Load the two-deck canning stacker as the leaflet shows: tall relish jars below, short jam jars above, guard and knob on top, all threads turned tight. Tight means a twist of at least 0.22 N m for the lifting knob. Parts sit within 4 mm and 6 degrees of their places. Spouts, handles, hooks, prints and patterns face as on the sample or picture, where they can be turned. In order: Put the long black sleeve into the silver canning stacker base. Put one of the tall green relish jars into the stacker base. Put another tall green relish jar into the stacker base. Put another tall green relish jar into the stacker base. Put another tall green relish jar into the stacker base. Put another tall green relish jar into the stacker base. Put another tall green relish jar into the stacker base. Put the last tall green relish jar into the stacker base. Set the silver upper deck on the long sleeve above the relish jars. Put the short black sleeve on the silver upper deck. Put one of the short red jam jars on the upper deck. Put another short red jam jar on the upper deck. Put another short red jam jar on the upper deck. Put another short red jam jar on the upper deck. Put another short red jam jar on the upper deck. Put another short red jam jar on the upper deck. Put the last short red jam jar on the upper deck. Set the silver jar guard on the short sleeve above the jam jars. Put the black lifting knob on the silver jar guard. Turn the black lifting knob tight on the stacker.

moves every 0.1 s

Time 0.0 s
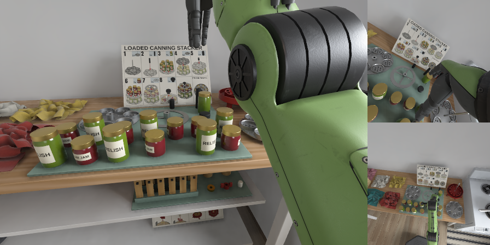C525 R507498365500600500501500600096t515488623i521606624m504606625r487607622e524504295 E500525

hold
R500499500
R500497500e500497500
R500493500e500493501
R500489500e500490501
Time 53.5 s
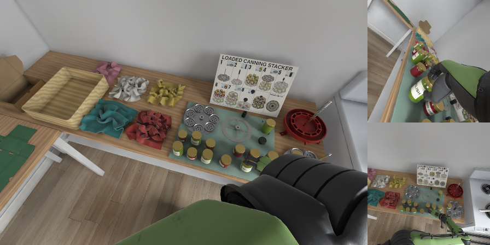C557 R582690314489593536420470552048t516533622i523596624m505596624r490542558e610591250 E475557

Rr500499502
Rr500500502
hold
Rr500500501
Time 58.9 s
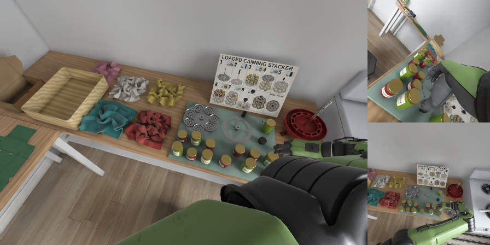C557 R607671323487595529404480521061t515509624i524584626m506585626r490540566e617571272 E475557

R451507497499493497500
R452506493499494498500
R455506490499497498500
R459507490499500498500
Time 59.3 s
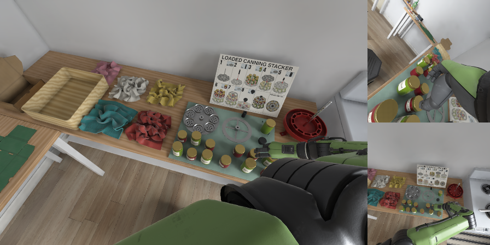C557 R587674321489596527402485513061t515509624i524584626m506585626r490540566e617568274 E475557

R470507492499504499500
R482507494499507499500
R491505497500506500500
R496503498500504500500
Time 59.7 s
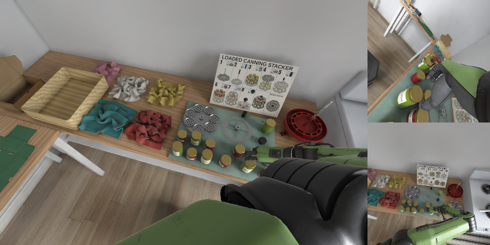C557 R579677318492596526403487520061t515509624i524584626m506585626r490540566e617570271 E475557

hold
hold
R500500501
hold
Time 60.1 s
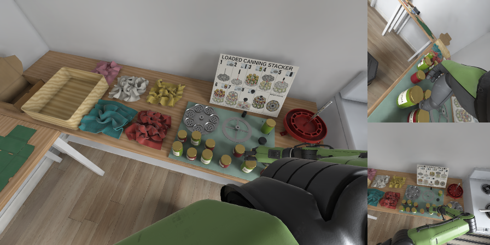C557 R578677318493596527403487522061t515509624i524584626m506585626r490540566e617570270 E475557

hold
hold
R500503500500504500500
R499506501500508501500
R499510500500512501500
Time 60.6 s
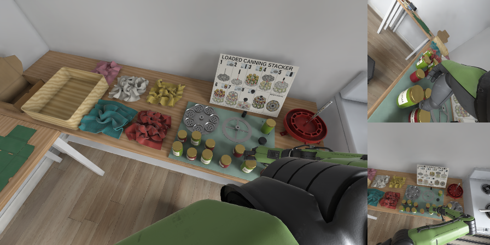C557 R578679318494596527405486529061t515509624i524584626m506585626r490540566e617572267 E475557

R500514499500515501500
R500518500501518500500
R499520500500518500500
R498518500500516500500
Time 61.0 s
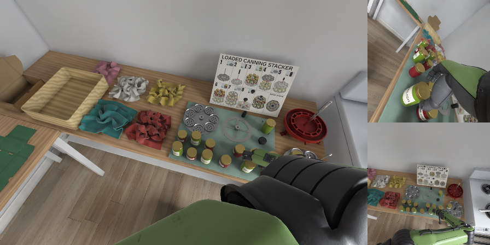C557 R578686318500596528415485551061t515509624i524584626m506585626r490540566e614582258 E475557

R498516500500513500500
R499512500500509500500
R500508500500506500500
hold
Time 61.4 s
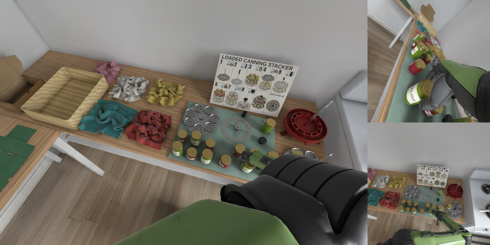C557 R578690318504596528422485561061t515509624i524584626m506585626r490540566e611588252 E475557

R500501500
hold
Rt500506500i500497500m500495500
hold
Rm500495500
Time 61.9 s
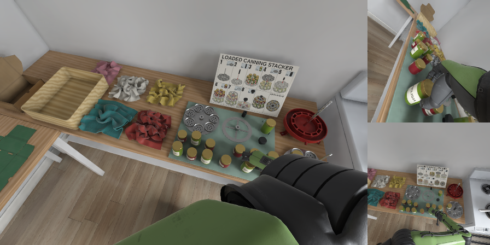C557 R578690318504596528422485561053t515514625i524582626m506580626r490540566e611589251 E475557

Rt500504500i500496500m500495500
Rt500504500i500495500m500495500
Rt500504500m500495500
Rt500499500i500494500m500500499
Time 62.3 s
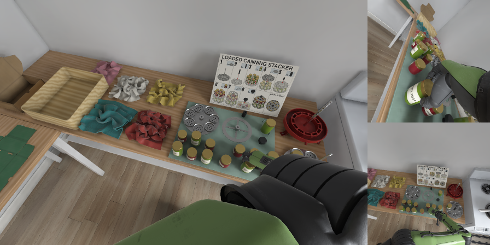C557 R578690318504596528422485561047t515515625i524578626m506577626r490540566e611589251 E475557

Rt500503499i500497499m500498499
Rt500510499i500495499m500495499r500500498
Rt501518497i499493498m500492498r500500497
Rt501518497i499492499m500491498r500500497
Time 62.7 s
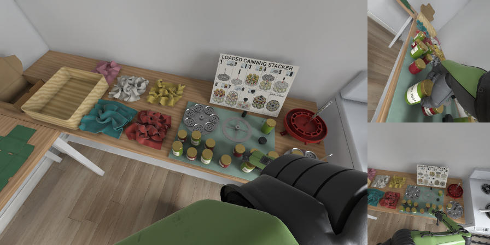C557 R578690318504596528422485561045t515517624i524576625m506576625r490540564e611589252 E475557

Rt502518497i499490499m500490498r500500497
Rr500500497
Rr500500497
Ri499491498r500501497
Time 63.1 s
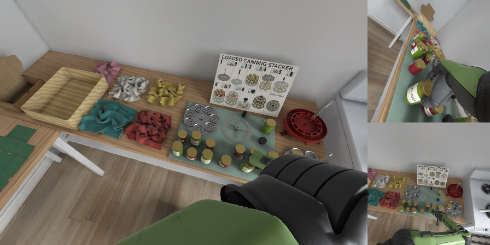C557 R578690318504596528422485561044t515517624i524576626m506575625r490540560e611589252 E475557

R501498500500499500500
R501495500501496500500r500501497
R500490499501492500500
R500485500501489500500
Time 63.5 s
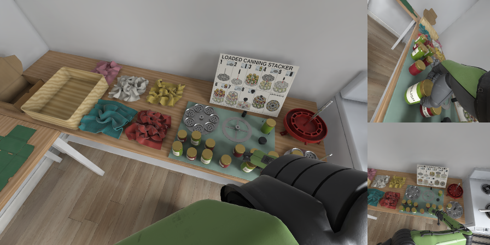C557 R578688318502596529418485555043t516517624i524575625m506575625r490542557e612586253 E475557

R500481500500486500500m500492498r500501499
R499479499500483501500
R500481497500482503500
R502482495501483506500
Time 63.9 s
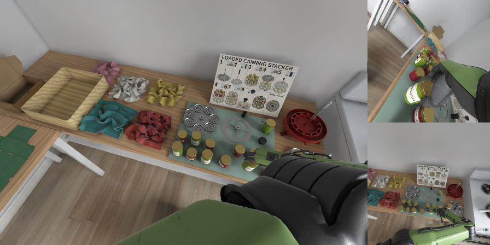C557 R578680317492596528408483534043t516517624i524575625m506575625r490543556e616577262 E475557

R506482493501484508500
R512481490501485510500
R522482488500487509500
R533484485499491508500
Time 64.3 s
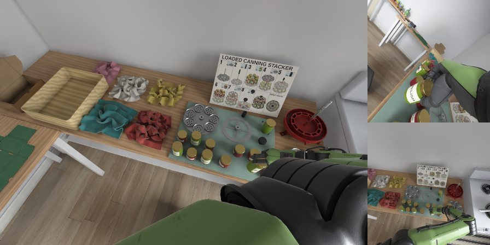C557 R584673313475593526406470515043t516517624i524575625m506575625r490543556e617572267 E475557

R542487483498495505500
R547490483498498502500
R548492487498500498500
R549492492499502496500
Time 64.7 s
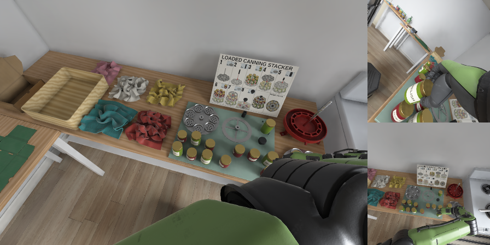C557 R603669307473594523406469513043t516517624i524575625m506575625r490543556e617570267 E475557

R549490497500503494500
R549489501500503493500
R547488505501504492500
R545489507502506492500
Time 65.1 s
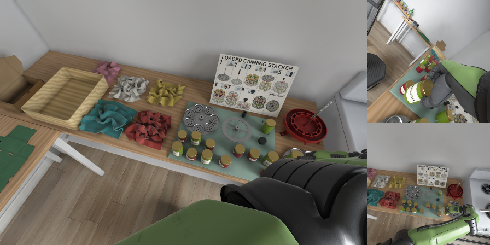C557 R624664308483595525404478518043t516517624i524575625m506575625r490543556e617570268 E475557

R537493507502508492500
R526499505501509494500
R516503503501508496500
R508504502501506498500
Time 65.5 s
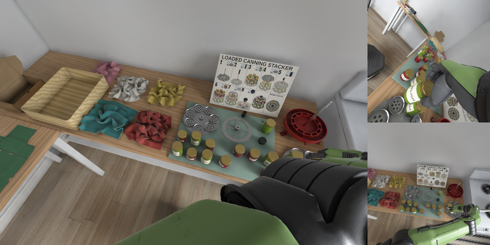C557 R634664310493596528405485529043t516517624i524575625m506575625r490543556e617573268 E475557

R503503501500504499500
Rt500518497i499492499r500501499
hold
hold
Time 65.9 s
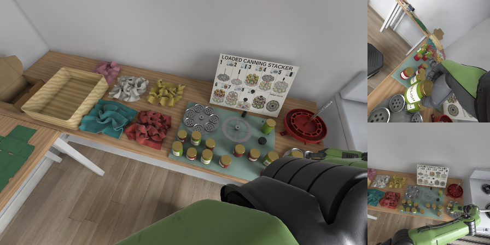C557 R635665310494596527406485531043t515517624i524575625m506575625r490543556e616573267 E475557

hold
R500504501500502498500
R499511501499504497500
R498517501499508497500
R498520501499511497500
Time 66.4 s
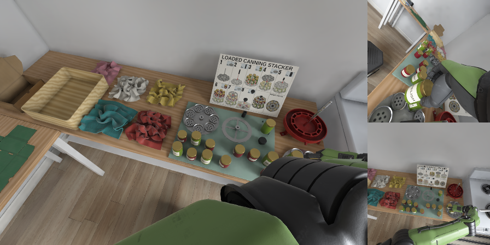C557 R635669310499596527408489537043t515517624i524575625m506575625r490544555e616574266 E475557

R499523501500515498500
R499525501500517499500
R499525500500518500500
R499524500500516500500
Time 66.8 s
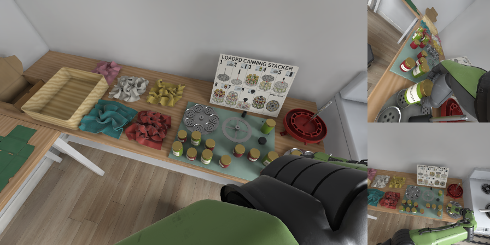C557 R634679311506597526418490557043t515517624i524575625m506575625r490544555e614581261 E475557

R500520500500514500500
R500516500500511500500
R500513500500509500500
R500511500500508499500
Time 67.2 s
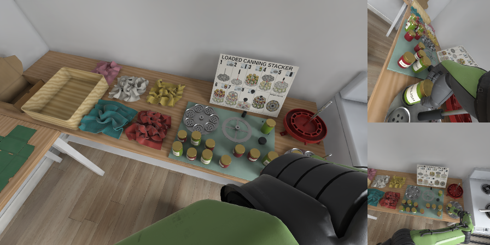C557 R634686311510597524428490569043t515517624i524575625m506575625r490544555e612587258 E475557

R500509500500506499500
R500506500500504500500t500514497i499494499m500494498
R500503500t500505500i500498500m500498500
Rt500499500i500501500m500501500
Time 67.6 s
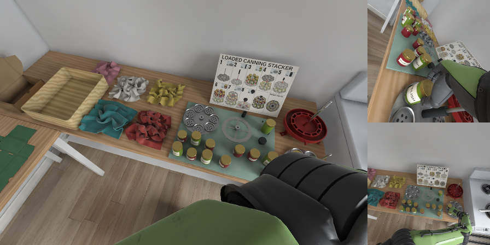C557 R635690311512597523434490574044t515517624i524576625m506575625r490544555e611590257 E475557

Rt500498500i500502500m500502500
Rt500497500i500503500m500503500
Rt500496500i500504500m500504500
R500500500500500500500t500495500i500506500m500506500r500498504
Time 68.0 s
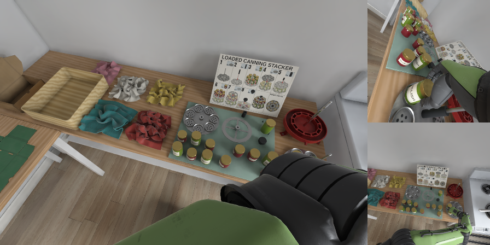C557 R635690311512596523434490574052t515513625i524580626m506579626r490543556e610590257 E475557

Ri500504500r500497506
Rt500498500r500498507
Rr500499506
Rr500500504
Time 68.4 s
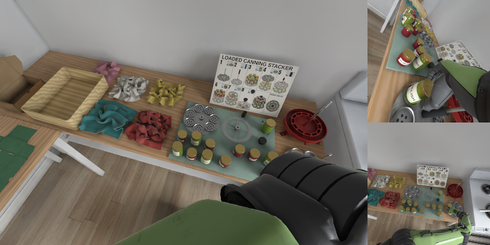C557 R635690311512596523434490574058t515510624i524583626m506583625r490541564e611590257 E475557

Rr500500503
hold
hold
R500496500500497500500
R500491500500494500500
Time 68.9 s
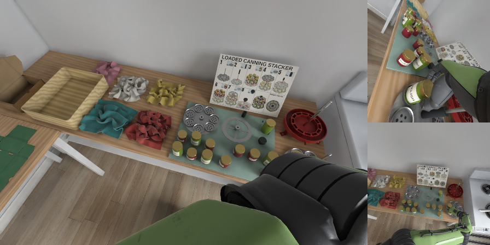C557 R635689311512596524432490573059t515510624i524583626m506583625r490541566e611589257 E475557

R500485500500490500500
R499480501499487501500t500499500i500501500m500501500
R492474510496487503500
R482472519492490505500
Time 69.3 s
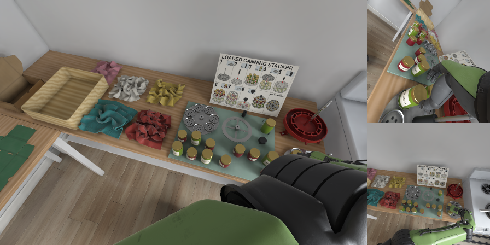C557 R632679314505597522421490561060t515509624i524584626m506584625r490541566e614582261 E475557

R471478525488497507500
R463487526486504507500
R461495523486509507500i500501500
R463498519488512506500
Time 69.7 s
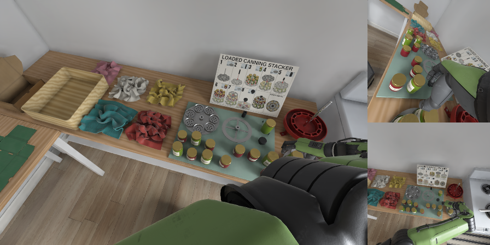C557 R618675322496600503426495567060t515509624i524584626m506584625r490541566e617571271 E475557

R468501514490514505500
R474503510492514504500
R482505506494513503500
R489505504497511502500
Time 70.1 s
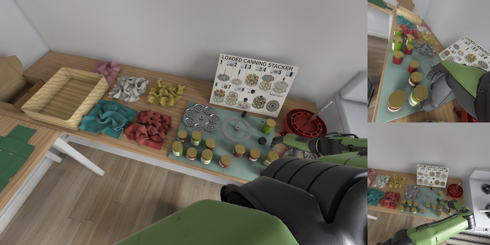C557 R608677326491599493441500580061t515509624i524584626m506584625r490541566e617569274 E475557

R494504502499508501500
R497503501500505500500
R499502500500502500500
hold
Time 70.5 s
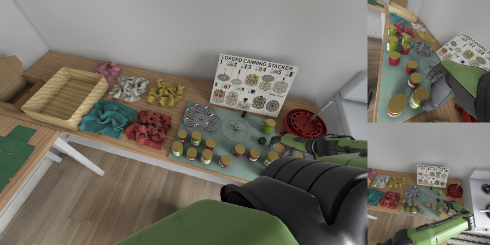C557 R607678327490599494446500584061t515509624i524584626m506584625r490541566e616570273 E475557

R500500500
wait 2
R500502500500502500500
R500504500500505500500
R499507500500509500500
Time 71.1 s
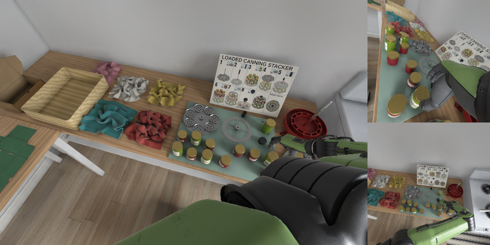C557 R607679327490599494449500586061t515509624i524584626m506584625r490541566e616571272 E475557

R499509500500511500500
R500512500500514500500
R500514500500516500500
R500514499500516500500
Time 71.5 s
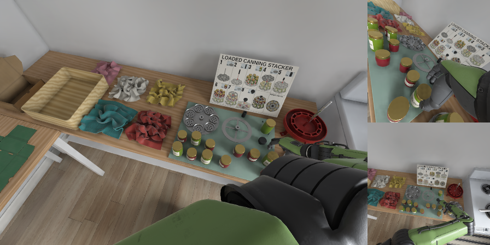C557 R607684327488599496468500595061t515509624i524584626m506584625r490541566e616576268 E475557

R500513499500515500500
R500511500500513500500
R499509500500510500500
R499506500500506500500
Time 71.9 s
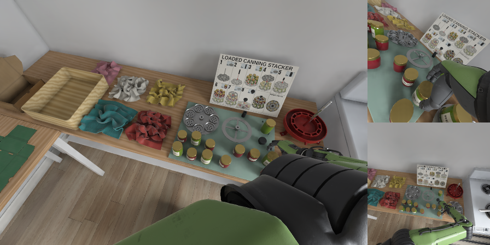C557 R606688327488599498485500599061t515509624i524584626m506584625r490541566e614581263 E475557

R500504500500504500500
hold
hold
hold
Rt500505500i500495500m500495500
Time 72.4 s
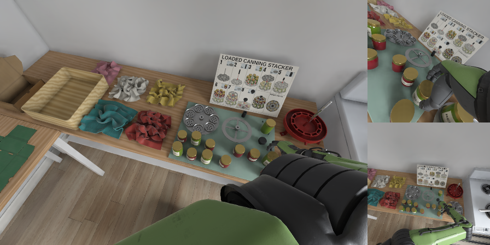C557 R607689327488599498487500599060t515509624i524584626m506584625r490541566e614582262 E475557

hold
Rt500505500i500495500m500495500
Rt500504500i500495500m500495500
Rt500504500i500495500m500495500
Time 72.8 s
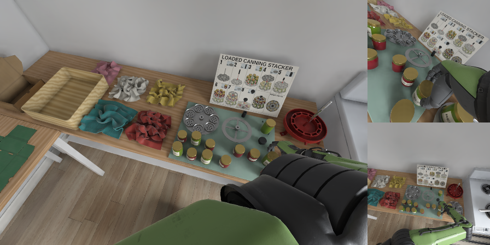C557 R607689327488599498487500599048t515515625i524578626m506578626r490541566e614582262 E475557

Rt500504500i500494500m500499500
Rt500504500i500498500
Rt500505499i499497499m500497499
Rt501512498i499494499m500493498r500500497
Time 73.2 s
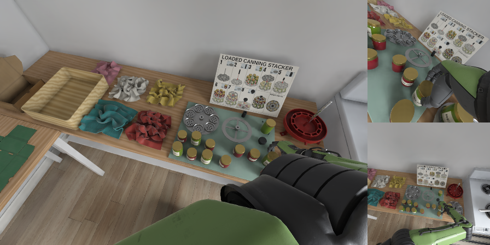C557 R607689327488599498487500599045t515517624i524576625m506577625r490541566e614582262 E475557

Rt502517497i499490498m500490497
Rm500491498r500500497
Rt501517497i499490498m500491498r500500497
hold
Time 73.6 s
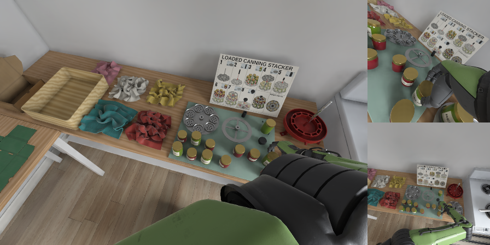C557 R607689327488599498487500599043t515517624i524575625m506575625r490541562e614582262 E475557

Rr500500497
hold
R500499500500499500500r500501497
R500497500500496500500
R500493500500492500500
